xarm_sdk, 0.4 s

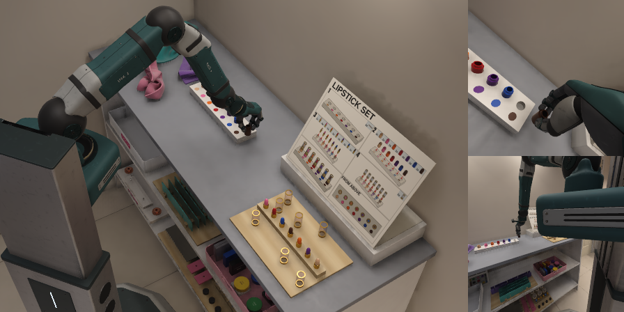R 578 -307 81, 4 4 -100, 80 -60 1, 15, tips 15 33 124, 23 63 125, 6 62 125. Base. Camera -798 -753 1401, 66 24 -71, 35 -94 1
arm.set_servo_cartesian([578.1, -307.1, 80.7, 179.5, -3.6, 53.0])
arm.set_gripper_position(130)
arm.move_thumb(15.2, 32.8, 123.9)
arm.move_index(23.4, 62.6, 125.3)
arm.move_middle(6.5, 62.4, 124.9)
base.move(0.0, 0.0, 0.0)

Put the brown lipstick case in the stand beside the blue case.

arm.set_servo_cartesian([618.6, -281.1, 68.8, 179.1, -3.9, 56.9])
arm.set_gripper_position(4)
arm.move_thumb(17.0, 47.4, 119.1)
arm.move_index(22.5, 54.9, 122.9)
arm.move_middle(6.1, 56.1, 122.5)
